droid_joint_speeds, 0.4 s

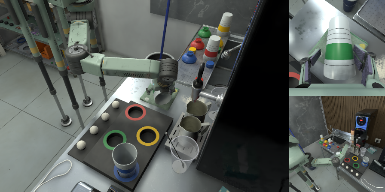R joints 54 92 -88 78 -63 100 -106, 734 -74 843, -30 33 -90, 73 68 0, 92. Torso joints 612. Base. Camera 1066 -710 1578, -37 57 -73, 84 55 0

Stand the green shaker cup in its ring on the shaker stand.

[-0.05, -0.03, 0.00, -0.15, 0.07, 0.09, -0.07, 0.23, 0.000, 0.000, 0.000, 0.000]
